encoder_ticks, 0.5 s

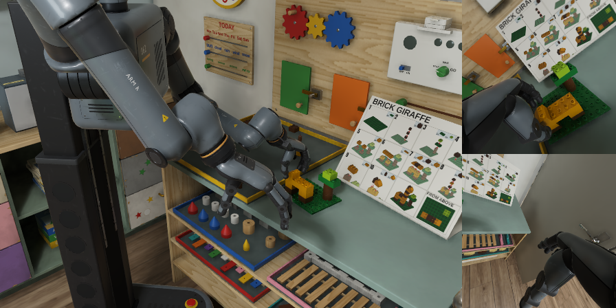R joints 1 147 -42 144 -17 -12 145, 395 -315 986, 0 0 -100, 100 0 0, 96, tips 17 -13 122, 29 106 123, 6 107 125, -18 107 121. L joints 7 32 -45 108 -11 -89 93, 491 203 782, 3 1 -100, -74 -68 -2, 51, tips 17 -13 123, 27 -80 125, 6 -80 124, -13 -40 66. Torso joints 680. Base. Camera 438 -987 1464, -11 88 -47, 99 12 -1
2061,3716,1570,3683,1856,1915,3700,96,17,-13,122,29,106,123,6,107,125,-18,107,121,2123,2416,1540,3273,1920,1035,3100,51,17,-13,123,27,-80,125,6,-80,124,-13,-40,66,680,0,0,2048

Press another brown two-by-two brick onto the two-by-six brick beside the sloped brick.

2061,3717,1571,3684,1857,1914,3701,96,17,-13,122,29,106,124,6,107,125,-18,107,121,2111,2484,1635,3443,1994,928,3021,51,17,-13,123,26,-80,125,6,-80,124,-13,-40,66,680,0,0,2048
